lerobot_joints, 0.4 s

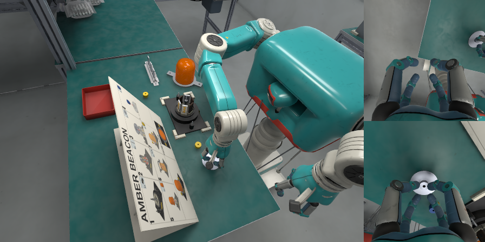R joints 106 13 -80 69 -82 85 -5, 468 75 788, 1 0 -100, -15 -99 0, 26, tips 0 -21 121, 17 0 121, 0 17 121, -19 0 121. L joints 94 80 -56 117 -68 103 27, 400 289 931, -1 1 -100, 81 -58 -1, 36, tips 0 25 123, 25 0 123, 0 -25 123, -25 0 123. Torso joints 255. Camera 733 271 1398, -30 -51 -81, -90 42 7
{"right_j1.pos": 106.0, "right_j2.pos": 12.7, "right_j3.pos": -79.9, "right_j4.pos": 68.7, "right_j5.pos": -81.9, "right_j6.pos": 85.4, "right_j7.pos": -4.5, "right_grip.pos": 20, "right_thumb_x.pos": 0.0, "right_thumb_y.pos": -21.5, "right_thumb_z.pos": 121.3, "right_index_x.pos": 17.1, "right_index_y.pos": 0.0, "right_index_z.pos": 120.7, "right_middle_x.pos": 0.0, "right_middle_y.pos": 17.5, "right_middle_z.pos": 120.6, "right_ring_x.pos": -19.1, "right_ring_y.pos": 0.0, "right_ring_z.pos": 120.6, "left_j1.pos": 94.2, "left_j2.pos": 79.7, "left_j3.pos": -56.5, "left_j4.pos": 116.7, "left_j5.pos": -67.7, "left_j6.pos": 103.4, "left_j7.pos": 27.0, "left_grip.pos": 29, "left_thumb_x.pos": 0.0, "left_thumb_y.pos": 24.8, "left_thumb_z.pos": 123.2, "left_index_x.pos": 24.7, "left_index_y.pos": 0.0, "left_index_z.pos": 122.9, "left_middle_x.pos": 0.0, "left_middle_y.pos": -24.8, "left_middle_z.pos": 123.4, "left_ring_x.pos": -24.6, "left_ring_y.pos": 0.0, "left_ring_z.pos": 123.2, "t1.pos": 255.3}

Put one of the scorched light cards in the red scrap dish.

{"right_j1.pos": 107.1, "right_j2.pos": 13.0, "right_j3.pos": -79.1, "right_j4.pos": 68.5, "right_j5.pos": -81.1, "right_j6.pos": 86.5, "right_j7.pos": -4.7, "right_grip.pos": 29, "right_thumb_x.pos": 0.0, "right_thumb_y.pos": -24.6, "right_thumb_z.pos": 123.1, "right_index_x.pos": 24.8, "right_index_y.pos": 0.0, "right_index_z.pos": 123.2, "right_middle_x.pos": 0.0, "right_middle_y.pos": 25.2, "right_middle_z.pos": 123.0, "right_ring_x.pos": -25.0, "right_ring_y.pos": 0.0, "right_ring_z.pos": 122.9, "left_j1.pos": 94.2, "left_j2.pos": 79.7, "left_j3.pos": -56.5, "left_j4.pos": 116.7, "left_j5.pos": -67.7, "left_j6.pos": 103.4, "left_j7.pos": 27.0, "left_grip.pos": 28, "left_thumb_x.pos": 0.0, "left_thumb_y.pos": 24.8, "left_thumb_z.pos": 123.3, "left_index_x.pos": 24.9, "left_index_y.pos": 0.0, "left_index_z.pos": 122.9, "left_middle_x.pos": 0.0, "left_middle_y.pos": -24.7, "left_middle_z.pos": 123.5, "left_ring_x.pos": -24.8, "left_ring_y.pos": 0.0, "left_ring_z.pos": 123.3, "t1.pos": 255.3}
